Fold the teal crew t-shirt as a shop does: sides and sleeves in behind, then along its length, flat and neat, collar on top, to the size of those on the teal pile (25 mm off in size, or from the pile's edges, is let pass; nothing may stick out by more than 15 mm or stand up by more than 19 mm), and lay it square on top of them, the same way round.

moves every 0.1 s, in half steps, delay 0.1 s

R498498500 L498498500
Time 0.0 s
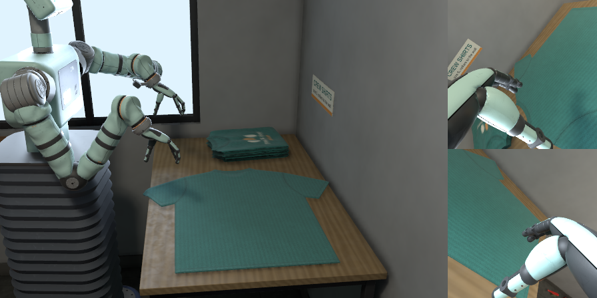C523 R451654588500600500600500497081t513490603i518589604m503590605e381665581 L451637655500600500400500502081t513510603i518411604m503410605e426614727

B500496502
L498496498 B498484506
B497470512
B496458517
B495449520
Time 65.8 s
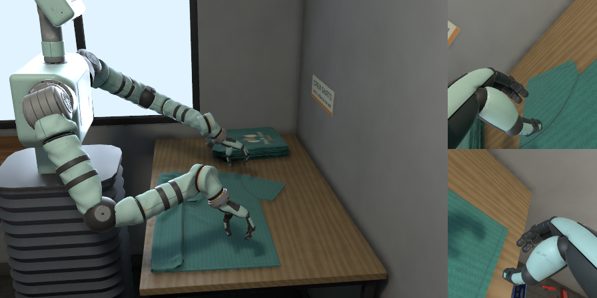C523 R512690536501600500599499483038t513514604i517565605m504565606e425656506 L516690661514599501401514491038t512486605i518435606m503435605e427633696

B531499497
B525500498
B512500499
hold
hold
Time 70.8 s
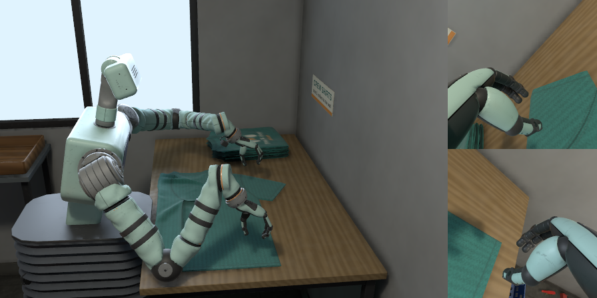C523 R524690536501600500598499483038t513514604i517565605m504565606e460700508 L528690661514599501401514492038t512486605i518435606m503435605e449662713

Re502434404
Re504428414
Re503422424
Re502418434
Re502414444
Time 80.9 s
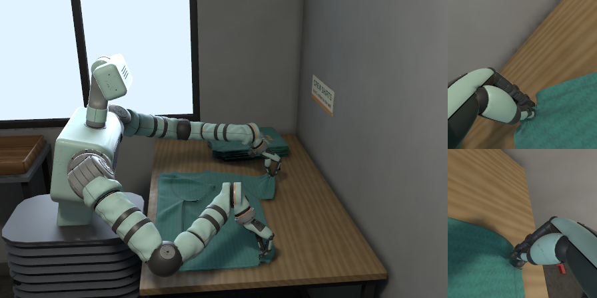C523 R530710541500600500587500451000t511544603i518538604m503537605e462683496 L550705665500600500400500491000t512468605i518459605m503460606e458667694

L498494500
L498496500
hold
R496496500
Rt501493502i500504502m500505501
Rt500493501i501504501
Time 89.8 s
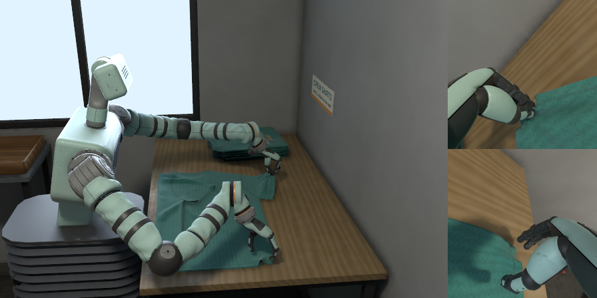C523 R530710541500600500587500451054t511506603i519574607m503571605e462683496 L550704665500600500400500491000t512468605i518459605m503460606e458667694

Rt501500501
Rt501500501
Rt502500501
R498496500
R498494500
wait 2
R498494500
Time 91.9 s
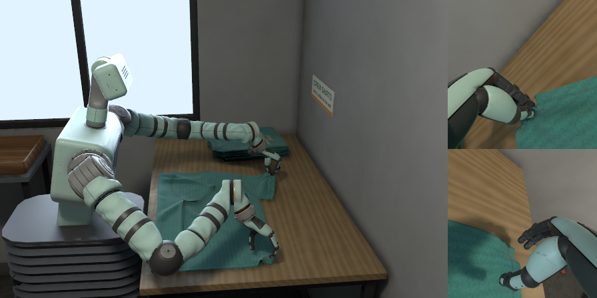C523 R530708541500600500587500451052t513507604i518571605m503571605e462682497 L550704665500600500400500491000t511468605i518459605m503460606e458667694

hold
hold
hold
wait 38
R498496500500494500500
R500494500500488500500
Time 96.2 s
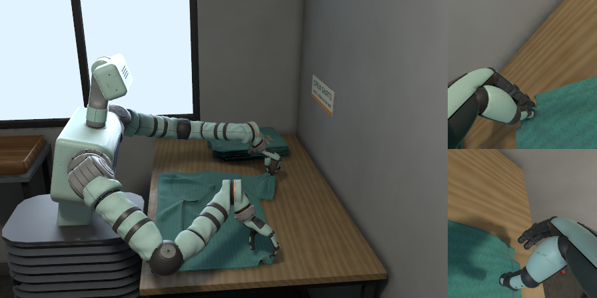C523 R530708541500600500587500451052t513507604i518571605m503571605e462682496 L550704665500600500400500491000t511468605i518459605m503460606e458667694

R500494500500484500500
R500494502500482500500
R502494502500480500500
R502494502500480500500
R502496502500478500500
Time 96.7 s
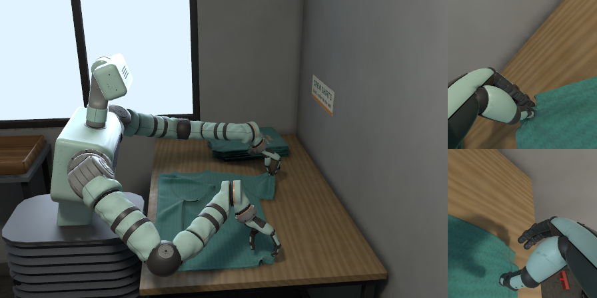C523 R531708541500600500594500466052t513507604i518571605m503571605e461681493 L550704665500600500400500491000t511468605i518459605m503460606e458667694

R502494502500476500500
R502494500500474498500
R502494502500472498500
R502494502500470500500
R502494502502470500500
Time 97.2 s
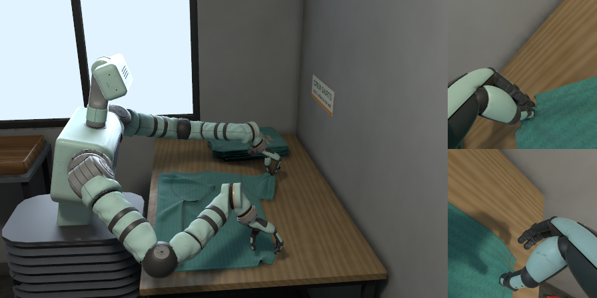C523 R532707542500600499600499491052t513507604i518571605m503571605e459679489 L550704665500600500400500491000t511468605i518459605m503460606e458667694

R502496502502468500500
R502496502500468500500
R504496502500468500500
R504494502500466500500
R502494502500464500500
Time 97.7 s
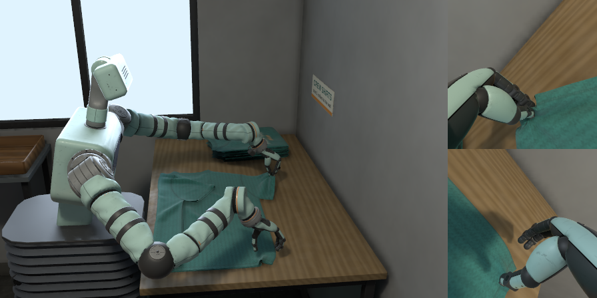C523 R533707543500600500598500522052t513507604i518571605m503571605e458677487 L550704665500600500400500491000t511468605i518459605m503460606e458667694

R502496502502466500500
R502496504502466500500
R502496504500464498500
R502496504500464498500
R502496504500464500500
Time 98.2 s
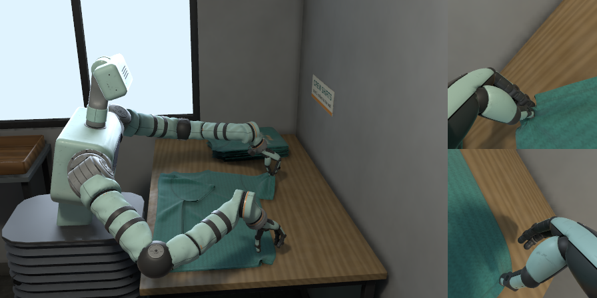C523 R534706544501600500585499553052t513507604i518571605m503571605e458676486 L550704665500600500400500491000t511468605i518459605m503460606e458667694

R502496502500466500500
R502496502500466500500
R502496504500466500500
R502498504500468500500
R502498502500468500500
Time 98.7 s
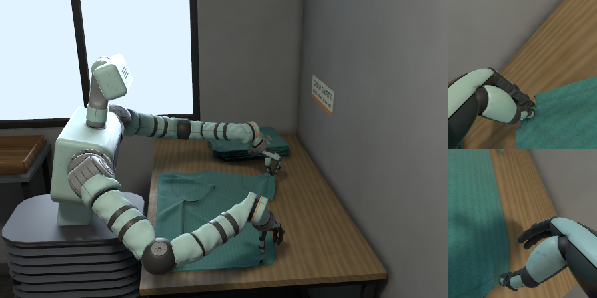C523 R535706544500600500563500578052t513507604i518571605m503571605e461675489 L550704665500600500400500491000t511468605i518459605m503460606e458667694

R502498504500468500500
R500502504500470500500
R500502504500472500500
R500502504500474500500
R500504502500476500500
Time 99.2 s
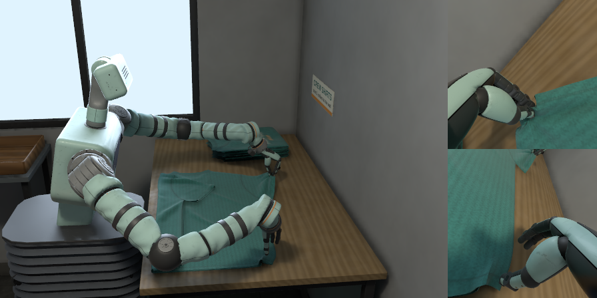C523 R536708545500600501538499593052t513507604i518571605m503571605e465675493 L550704665500600500400500491000t511468605i518459605m503460606e458667694

R500506502498478500500
R498506502498478500500
R498508502500482498500
R498512502500488498500
R498524500500494500500
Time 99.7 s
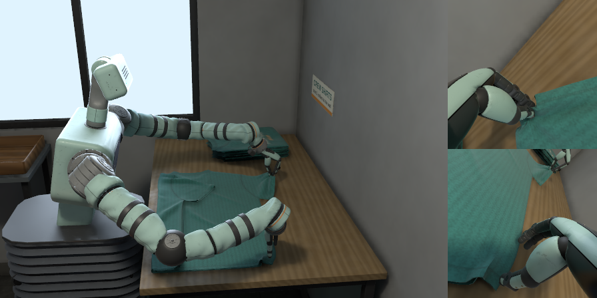C523 R537710546500600500520500598052t513507604i518571605m503571605e467675496 L550704665500600500400500491000t511468605i518459605m503460606e458667694

R498530500
R498520500
hold
Rt500501500
Rt500501500
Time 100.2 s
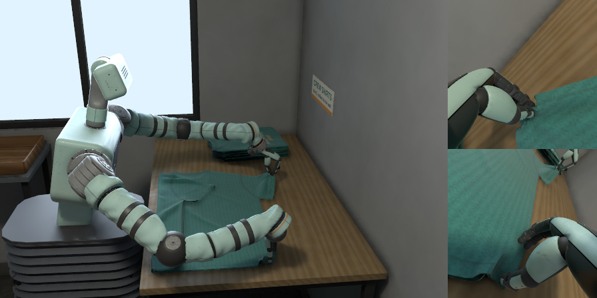C523 R537715546500600500517500599052t513506604i518571605m503571605e467677498 L549704665500600500400500491000t511468605i518459605m503460606e458667694

Rt500503500i500497500m500497500
Rt500506500i500495500m500495500
R498502504
R500502504i500495500m500495500
R500502504t500505500i500495500m500495500
R498502504t500505500i500495500m500495500
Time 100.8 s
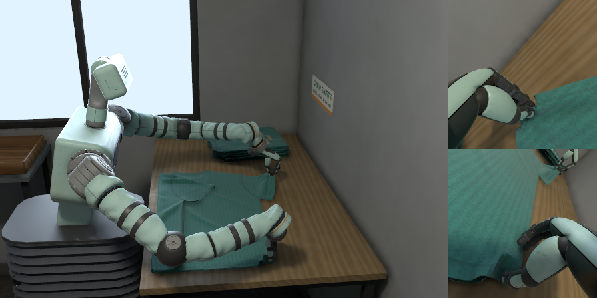C523 R537715546500600500517500599044t513509604i518567605m503566605e467677499 L549704665500600500400500491000t511468605i518459605m503460606e458667694

R498502504t500505500i500495500m500495500
R500502504t500505500i500495500m500495500
R500502504t500505500i500495500m500495500
Rt500505500i500495500m500495500
R498502502t500505500i500495500m500495500
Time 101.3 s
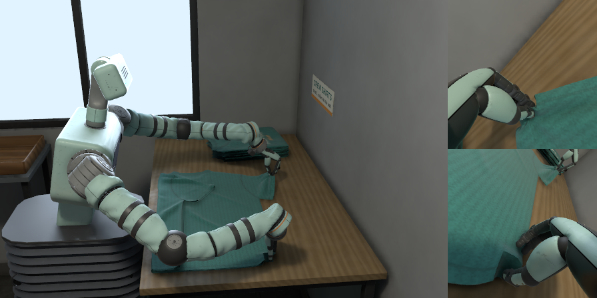C523 R537715548500600500517500599034t512513604i518561605m503558605e468677499 L549704665500600500400500491000t511468605i518459605m503460606e458667694

R498502504t500505500i500495500m500495500
R500502504t500505500i500495500m500495500
R500502504t500505500i500495500m500495500
R498502504t500505500i500494500m500495500
R498502504t500506500i499494500m500495500
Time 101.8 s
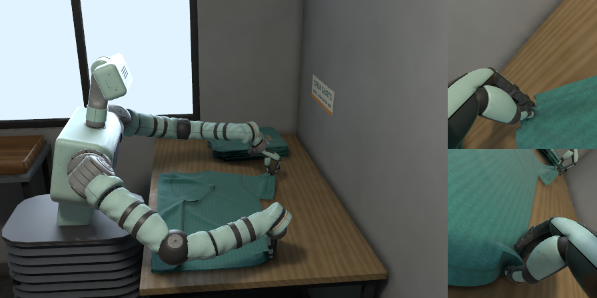C523 R537715549500600500517500599022t512518605i518555606m503551605e468677500 L549704665500600500400500491000t511468605i518459605m503460606e458667694

R498502504t501506500i500494500m500495500
R498502504t501506500i500493500m500495500
R498504504t501506500i500493500m500495500
R498504504t500506500i500493500m500495500
R498504502t500506500i500492499m500494500
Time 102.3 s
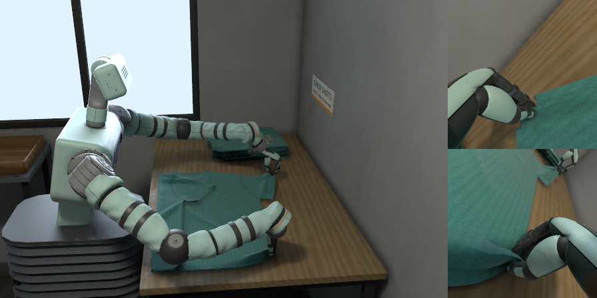C523 R537715550501600500517500599008t513525605i518547606m503544606e468677501 L549704665500600500400500491000t511468605i518459605m503460606e458667694

Rt500506500i500492498m500495500
R498504500t500507500i500493498
Rt500506499i499496499m500498499
Rt501515495i498491496m501494497
Rt502522492i497486494m501492496
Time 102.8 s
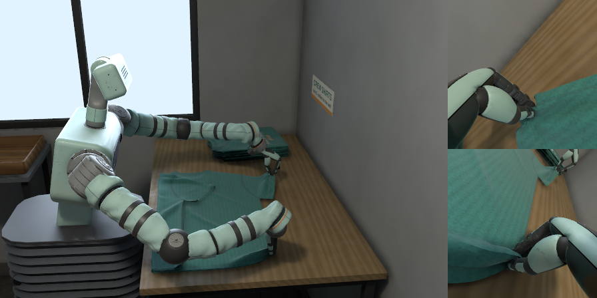C523 R538715551501600500517500598000t512528605i518542605m504540606e469677501 L549704665500600500400500491000t511468605i518459605m503460606e458667694

Rt503525490i498484493m501491495
hold
Ri497486493
hold
hold
R498498500t503524491
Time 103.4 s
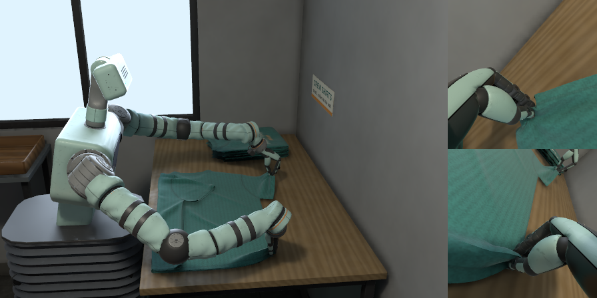C523 R537715551500600500517500599000t512529605i518541605m502539606e469677501 L549704665500600500400500491000t511468605i518459605m503460606e458667694

R496492500
R494484500
R492476499
R492474499
R494476498
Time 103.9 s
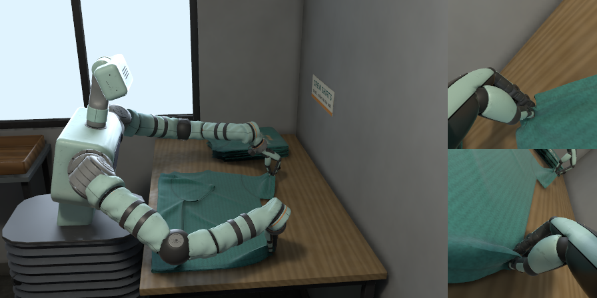C523 R537712551500600500517500598000t512529605i518541605m502540606e468676500 L550704665500600500400500491000t511468605i518459605m503460606e458667694

R494480500
R496484500
R496490500
R496494500
R498496500
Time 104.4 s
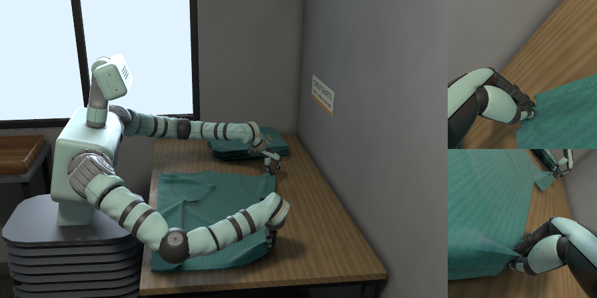C523 R536708550500600500517500598000t512529605i518541605m502540606e468674498 L550704665500600500400500491000t511468605i518459605m503460606e458667694

hold
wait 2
R494494500 L492486499
R492488497500498498500 L488476499500500498500
R490486497500498496500 L484470499500500496500
R488486497500500494500 L480466499e495486514
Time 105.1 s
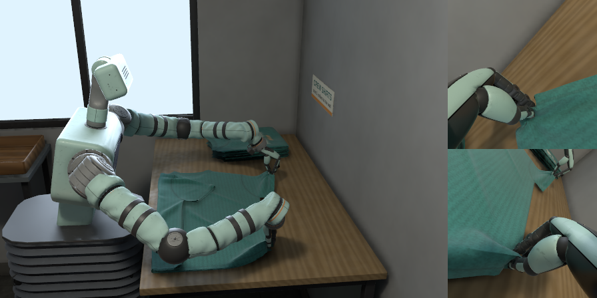C523 R536707550501600500517500599000t512529605i518541605m502540606e468674498 L549702665501600500400501491000t511468605i518459605m503460606e458666695

R486484497500500494500 L478464499500500498500e495484516
R484482497500500494500 L476462498500500496500e493486516
R484482497500500494500 L472462498500500496500
R482484499500500494500 L466460498500500496500
R480484497500500494500 L462460497500500496500
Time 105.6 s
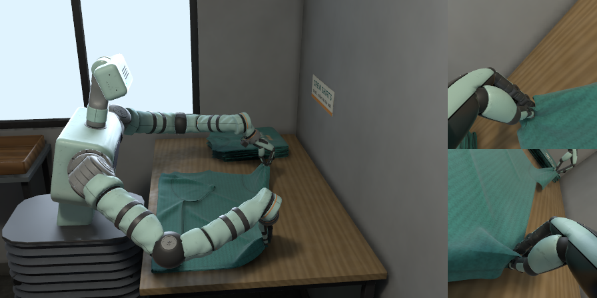C523 R532703550507600500517498599000t512529605i518541605m502540606e464674492 L542692665505600501401505491000t511468605i518459605m503460606e453661703

R478482497502500494500 L460460495500500496500
R476484496502500494500 L456462495500500496500
R476484496500500494500 L452462497500500494500
R476486496500500494500 L448466497500500494500
R474488496501500492500 L446472496500500496500
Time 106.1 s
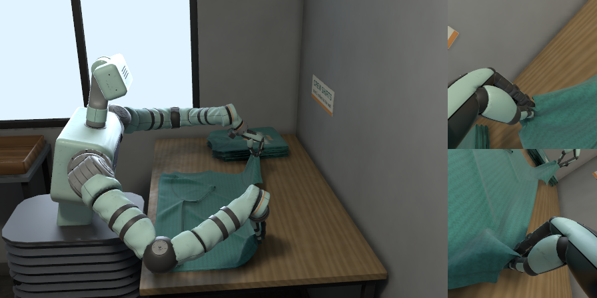C523 R527699549513599501517496599000t512529605i518541605m502540606e459674486 L531682663511599501401511491000t511468605i518459605m503460606e447657710

R474492496500500494500 L446478496500500496500
R476492496500500494500 L448480495500502496500
R476492496500500494500 L450484495500502496500
R476494496500500494500 L450488497500500496500
R478494497500500494500 L452488497500500496500
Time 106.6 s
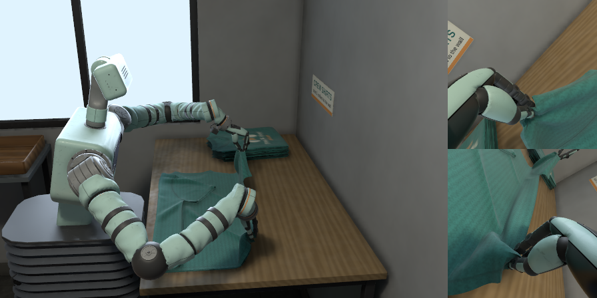C523 R520698548520598502517495598000t512529605i518541605m502540606e453675482 L517677662516599502402516491000t511468605i518459605m503460606e439654716

R478494497500500494500 L454490497500500496500
R480496499502500496500 L458492495500500496500
R482496499502498496500 L462494497500500496500
R484496497500498496500 L468496498
R488498497 L472496496500500498500
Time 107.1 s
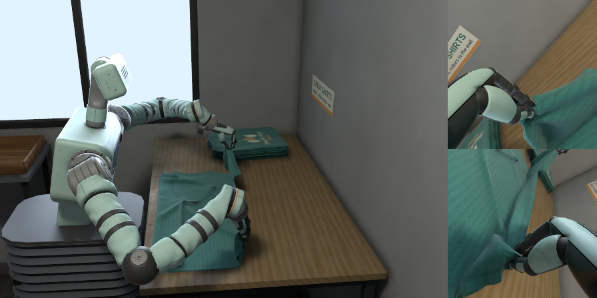C523 R515697547525597503516493599000t512529605i518541605m502540606e449675478 L506675661520598502403521491000t511468605i518459605m503460606e433651720

R492498499 L482496499
hold
hold
hold
hold
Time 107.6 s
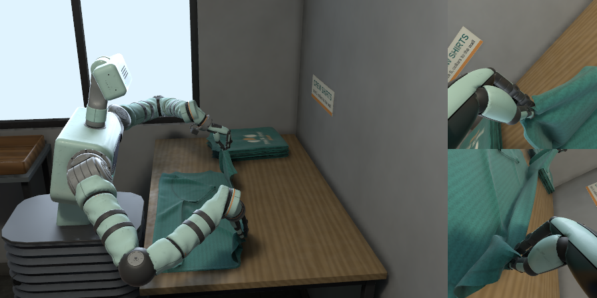C523 R514697547525597503516493599000t512529605i518541605m502540606e448675478 L503675661521598502403521491000t511468605i518459605m503460606e432650721

R498498500 L498498500
hold
R498500500e495504508 Le498500496
Re491500511 L498498500e496498496
Re491494511 Le494496496
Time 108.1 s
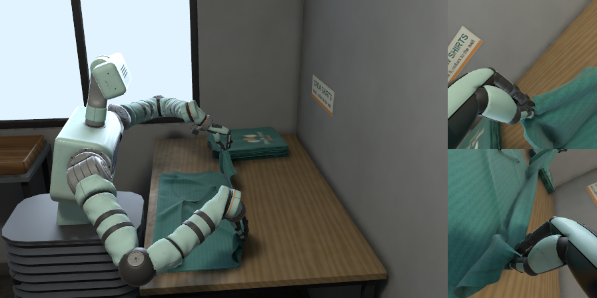C523 R515697547525597503516493599000t512529605i518541605m502540606e447675479 L503675661521598502403521491000t511468605i518459605m503460606e431649721

Re491492511 Le492496495
Re489488511 L498500500e492494493
Re489486513 Le490492493
Re487486515 Le489490491
R498498500500502498500e485484517 Le489488491
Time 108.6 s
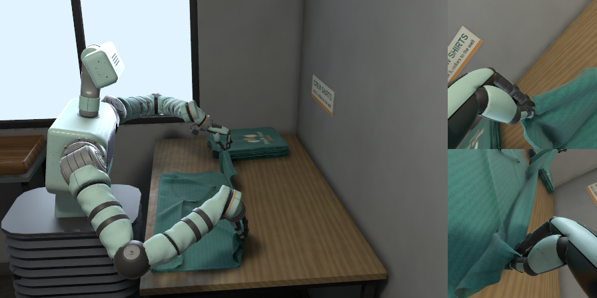C523 R515698547525597503516493599000t512529605i518541605m502540606e444672482 L503676661521598502403521491000t511468605i518459605m503460606e428647719

Re485480517 Le487486491
Re487478519 Le487486489
Re489478521 Le487484489
Re489478519 Le487484489
Re489476519 Le489484489
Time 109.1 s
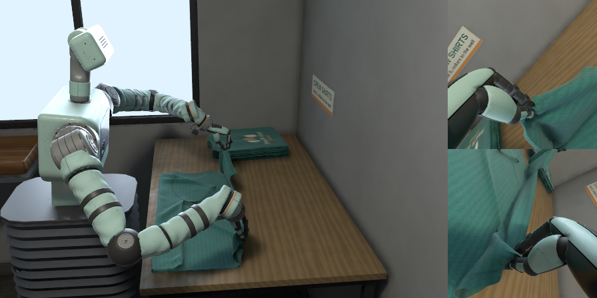C523 R514697547526597503516493598000t512529605i518541605m502540606e440667486 L503676661521598502403521491000t511468605i518459605m503460606e425643717

Re491476519 Le489482489
Re491476519 Le489482489
Re491476519 Le489482489
Re493474520 Le489482489
Re493472520 L498496500e491480489
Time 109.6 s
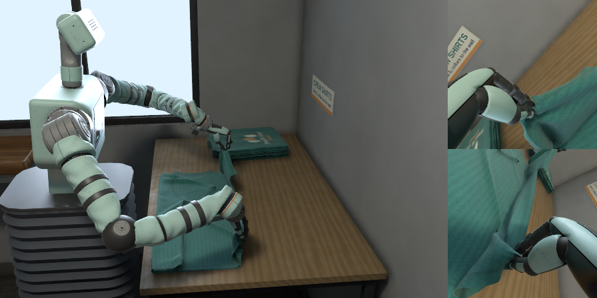C523 R515698547526597503516493598000t512529605i518541605m502540606e437658491 L503676661521598502403521491000t511468605i518459605m503460606e421637714

Re493472522 Le491480487
Re495470522 Le491478487
R498496500e495470522 Le491478487
Re497474520 L498496500e493480489
R498496500e499480516 Le495484492
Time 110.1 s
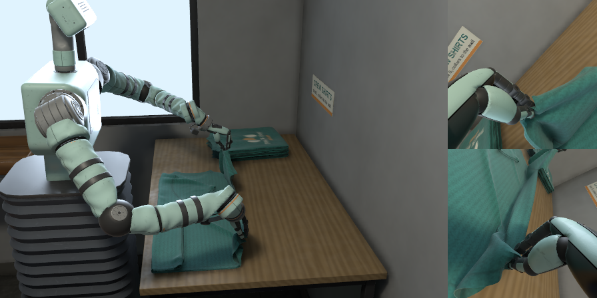C523 R515697547526597503516493598000t512529605i518541605m502540606e434651496 L503675661521598502403521491000t511468605i518459605m503460606e418630711

R498496500e499484512 Le496488494
Re499486508 L498494500e498490494
R498494500 Le498492496
hold
hold
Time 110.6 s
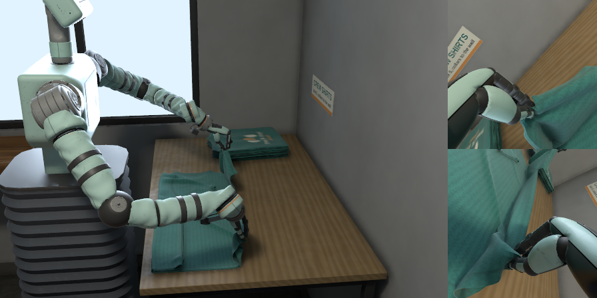C523 R514697547526597503516493598000t512529605i518541605m502540606e434647499 L503675661521598502403521491000t511468605i518459605m503460606e417628710

hold
hold
hold
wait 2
R494496500500500498500 L488498499500500498500
R488498499 L476500496
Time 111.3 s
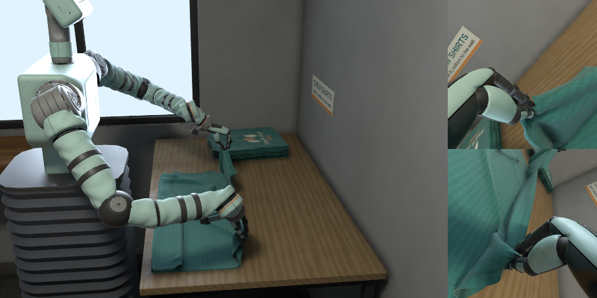C523 R514697547526596502516493598000t512529605i518541605m502540606e434648498 L502676661521598502403521491000t511468605i518459605m503460606e417628710

R486498497500500496500 L470500496500500496500
R484498497500500494500 L466502498
R482500499500498494500 L464506498500500496500
R482500499500500494500 L462508495500500494500
R482502497500500494500 L458510495500500494500
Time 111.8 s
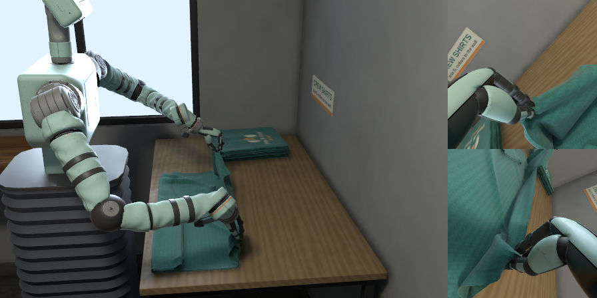C523 R511698547530595503515492598000t512529605i518541605m502540606e430649496 L494677660525597502403525491000t511468605i518459605m503460606e411630712

R480504497501500492500 L456514497500500494500
R480504497501500492500 L454516497500500494500e466510506
R480504497503500492500 L454518495500500494500e466510504
R480506497501500492500 L454522495500500494500e464514502
R480510499501500492500 L454526495500500494500
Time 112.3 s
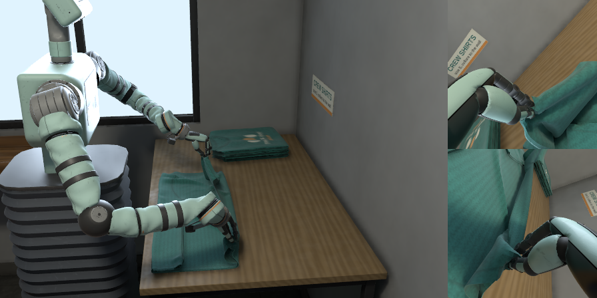C523 R506700546538593503515490598000t512529605i518541605m502540606e421652494 L481683659531595503405531492000t511468605i518459605m503460606e400635713

R480512499501500492500 L456530497500500494500
R480510497501500492500 L456532495500500494500
R482512497501500492500 L458534495500500494500
R484512499501500492500 L462534497500500494500
R484512499500500494500 L466534498500500494500
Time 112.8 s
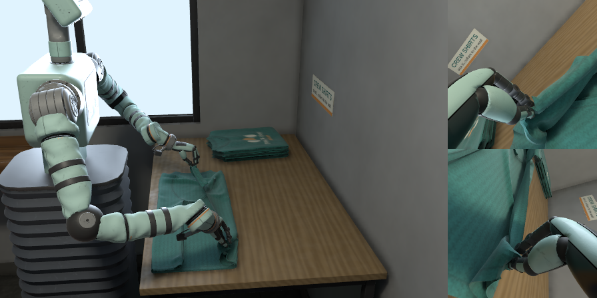C523 R501704545545589504514489598000t512529605i518541605m502540606e414655494 L470693658536593503407536492000t511468605i518459605m503460606e389640712

R484512497500500494500 L468532496500500494500e474514492
R486512497 L472532496500500494500e481512491
R488510497500500496500 L476530498500500494500
R490510497502500496500 L480526499
R492508499502500496500 L480526499500498496500
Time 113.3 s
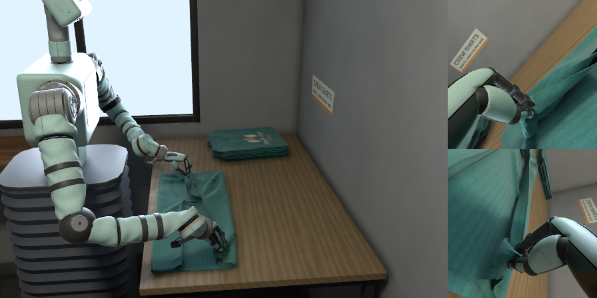C523 R498708545548587505514487598000t512529605i518541605m502540606e410657494 L464702657540592503409540492000t511468605i518459605m503460606e383644709

R492506499 L484522499
R492506497498500498500 L488518499500500498500
L492508497
R498498500
hold
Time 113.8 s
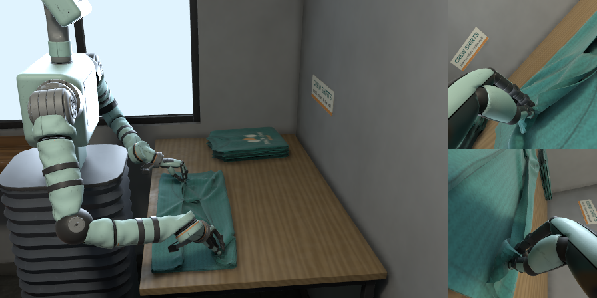C523 R497710544550587504513488598000t512529605i518541605m502540606e408657495 L461706657542591504410542491000t511468605i518459605m503460606e380646707

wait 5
R500498494 L498500502
R501500490 L498504502
R499500488 L498504500
R499500490 L498502498
R498498494
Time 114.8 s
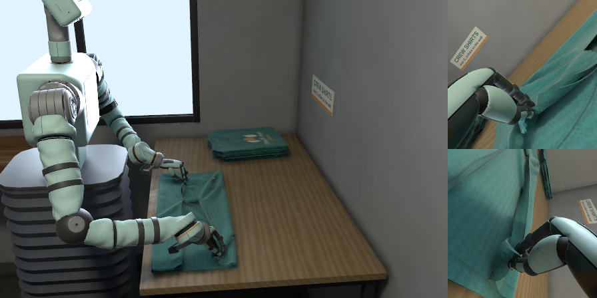C523 R497710542550587504513488598000t512529605i518541605m502540606e408657494 L461707657542591504410542491000t511468605i518459605m503460606e380646707

L498498500
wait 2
Lt507461476
Rt502520493i498489495m502495497 Lt506466481i497521488m501511493
Rt501507497i499502499m501505499 Lt503486493i499503497m500498497
Rt501493499i500515501m501516500 Lt501508500i500485501m500485500
Rt501489499i501518500m501517499 Lt501515500i500481500m500482500
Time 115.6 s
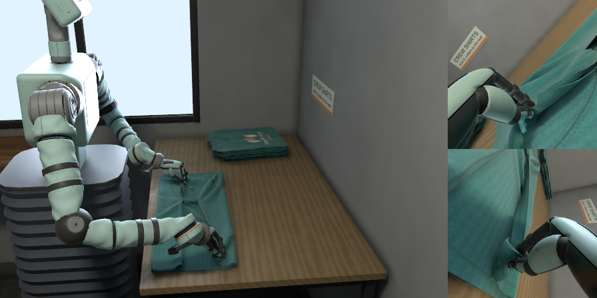C523 R497710542550587504513488598001t512530605i517544605m503543606e408657494 L461708657542591504410542491000t511467604i518457605m503457605e380646707

Rt501486500i501518499m501517499 L498498500t502518500i499481499m501483499
Rt500492500i500509499 Lt501512500i499489499m500490499
Ri500503500m500504500 Lt500504500i500497500m500496500
hold
Lm500501501
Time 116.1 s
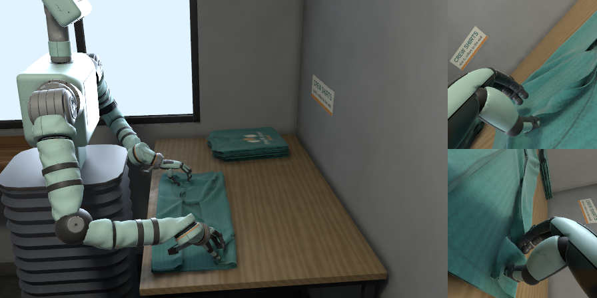C523 R497710542550587504513488598031t513518604i518561605m503561605e408657494 L461708657542591504410542491032t513483604i518438605m503438605e380646707

Lm500501500
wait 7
R498488496500500506500 L496490500500500504500
R499478492499500514500 L494482500499500510500
R499474492499500518500 L494478500499500516500
R498472496499500522500 L496476500499500520500e521478519
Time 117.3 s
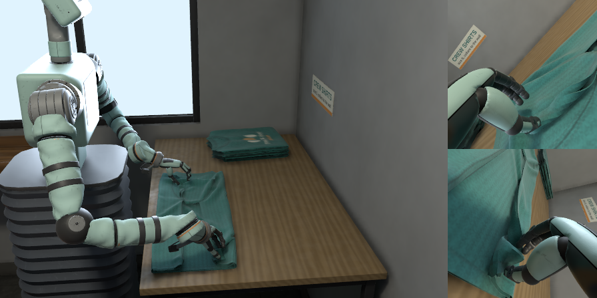C523 R497708541545589504514489598031t513517604i517561605m503561605e410655492 L460706657538592503408539491030t513482605i518439605m503440605e380645708

R500468500498498526500 L500474500499500522500e529476520
R504468500498498528500 L502474502498500524500
R504472500498500530500 L502476502498500524500
R502474500498500530500 L502476502498500524500
R502476500498500528500 L500476502497500522500
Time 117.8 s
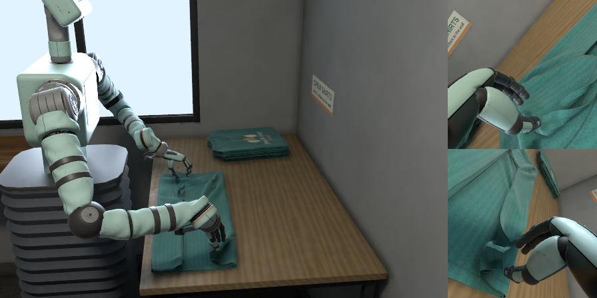C523 R497701541520598502516495599031t513517604i517561605m503561605e423647488 L460700657516599502402516491030t513482605i518439605m503439605e388639713

R502480498496500524500 L500480502497500520500
R500486500497500520500 L500484502499500518500
R500492502499500516500 L500488502499500514500
R500494500
R498496500500500502500
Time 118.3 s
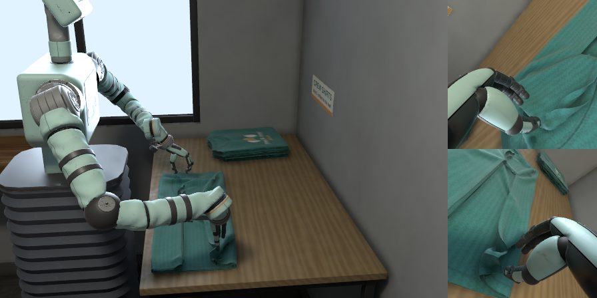C523 R497698541501600500517500599031t513517604i517561605m503561605e430643489 L460696658500600500400500490030t513482605i518439605m503439605e393635715

hold
hold
R502496500498502500500 L502498500500500504500
R506496498494504502500 L508498501500500506500
R508498499492506503500 L510498501500500506500
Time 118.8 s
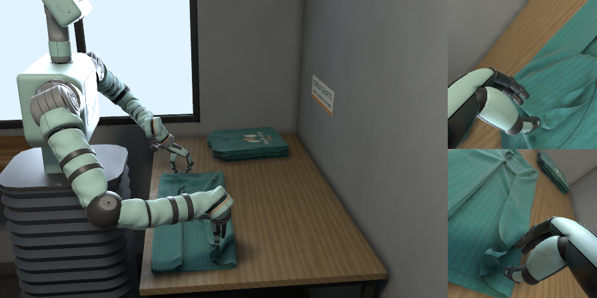C523 R497698541500600498518502598031t513517604i517561605m503561605e431642489 L460696658498600499400498491030t513482605i518439605m503439605e395635714

R510500499492508503500 L512500501499500508500
R510500499490510501500 L512502501499500510500
R510500499488510503500 L512504501499500512500
R510502501488512503500 L510506501499500512500e528492496
R510504501488512503500 L510508501499500512500
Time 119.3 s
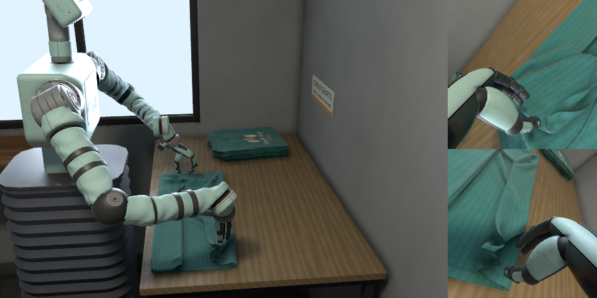C523 R501698540496599489526512596031t513517604i517561605m503561605e435641491 L464698658489599499401489491030t513482605i518439605m503439605e401634713

R508506499486512505500 L508508501499500514500
R506506500486512505500 L506510498499500514500
R504508500486512503500 L506512498499500514500
R504510500486512503500 L504514500499500512500
R502512500488510503500 L500516500497500508500
